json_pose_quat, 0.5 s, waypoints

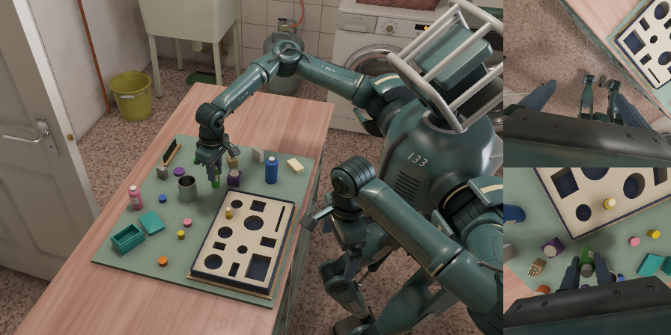R 548 -244 122, 0 0 -100, 66 75 0, 25. L 363 205 278, 0 0 -100, 0 -100 0, 110. Base. Camera 663 706 1024, -17 -71 -68, -97 24 -1
{"right": {"position": [0.548, -0.244, 0.122], "rotation": [0.001, 0.354, 0.935, -0.001], "gripper": 0.025}, "left": {"position": [0.363, 0.205, 0.278], "rotation": [0.000, -1.000, 0.000, 0.000], "gripper": 0.110}, "base": [0.000, 0.000, 0.000]}

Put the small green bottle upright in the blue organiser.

{"right": {"position": [0.524, -0.062, 0.148], "rotation": [-0.003, 0.327, 0.945, 0.003], "gripper": 0.020}, "left": {"position": [0.362, 0.206, 0.278]}}
